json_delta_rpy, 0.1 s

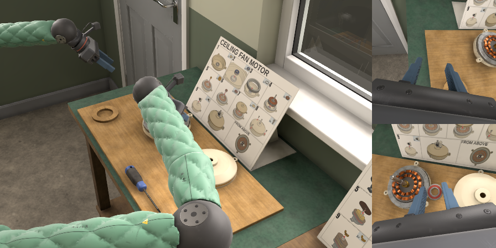R 787 21 156, 60 27 -75, 41 -91 0, 33. L 720 436 158, 66 -21 -72, -30 -95 0, 50. Base. Camera 259 -941 936, 40 70 -60, 87 -50 0

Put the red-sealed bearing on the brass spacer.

{"right": {"position": {"x": 2.7, "y": 21.8, "z": 6.7}, "rotation": {"roll": 0.0, "pitch": 0.0, "yaw": 1.5}, "grip": 0.00}}
